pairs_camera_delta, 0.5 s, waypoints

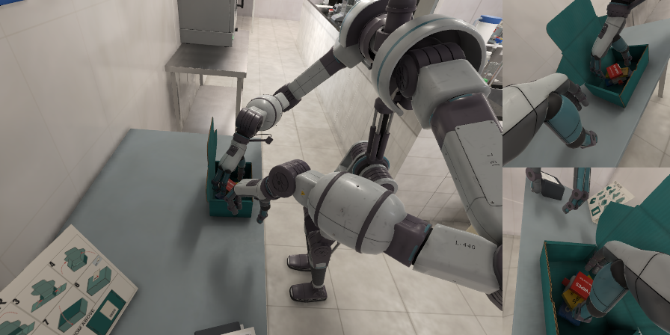R -79 61 1066, -7 77 63, -63 46 -63, 89, tips 21 4 154, 30 112 155, 6 115 155. L -8 142 859, -7 77 63, 85 38 -36, 62, tips 21 -17 154, 30 -99 155, 5 -99 155. Base. Camera 1575, 8 -77 -63

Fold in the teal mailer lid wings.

R: position x=+32 y=-63 z=-49 grip=-2 thumb thumb_x=+0 thumb_y=+0 thumb_z=+0 index index_x=+0 index_y=+0 index_z=+0 middle middle_x=+0 middle_y=-2 middle_z=+0 | L: position x=+0 y=+0 z=+0 grip=+1 thumb thumb_x=+0 thumb_y=+0 thumb_z=+0 index index_x=+0 index_y=+0 index_z=+0 middle middle_x=+0 middle_y=+0 middle_z=+0 | base forward=+0 left=+0 turn_left=+0.0
